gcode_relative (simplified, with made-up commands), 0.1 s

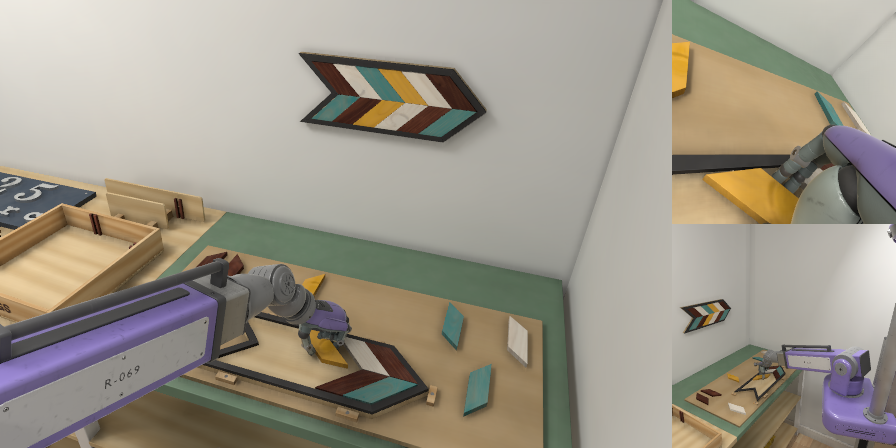R 545 -350 39, 0 0 -100, 51 -86 0, 36, tips 14 19 122, 24 70 123, 6 70 123, -8 28 65, -17 31 57. Base. Camera -190 -374 775, 85 1 -53, 2 -100 2

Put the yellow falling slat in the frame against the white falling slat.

G91 G1 X5.0 Y2.3 Z1.7 A-2.0 B-1.0 C-0.5 S37.7
M100 (index) 0.1 1.3 0.1
M100 (middle) 0.0 1.4 0.2
